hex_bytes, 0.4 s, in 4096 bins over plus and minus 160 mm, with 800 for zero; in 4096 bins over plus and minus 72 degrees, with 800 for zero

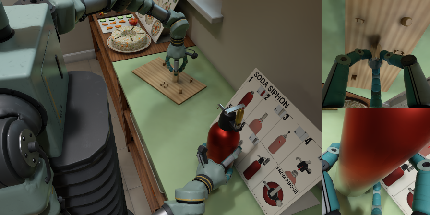R 209 750 554, 57 24 78, 81 0 -59, 110, tips 0 -77 146, 48 30 148, -47 29 148. L 68 780 1073, 0 100 0, -6 0 -100, 23, tips 0 17 147, 17 -11 147, -18 -11 147. Base. Camera 850, 0 69 73, 100 0 0

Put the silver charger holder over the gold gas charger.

80080080080080080055980080080080080080080080080080380774C800800800F12800800800800800800800800800800800800
